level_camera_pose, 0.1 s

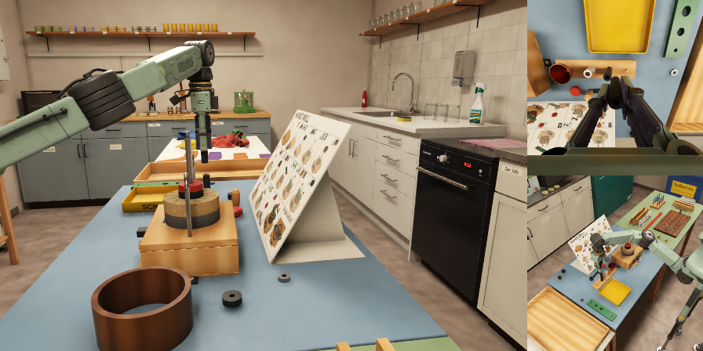R -174 164 1022, 0 100 0, -13 0 99, 18. Base. Camera 337, 0 25 97, 100 1 0
R456541506500600500487500599018 B500500500

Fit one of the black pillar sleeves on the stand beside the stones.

R457531494500600500487500599012
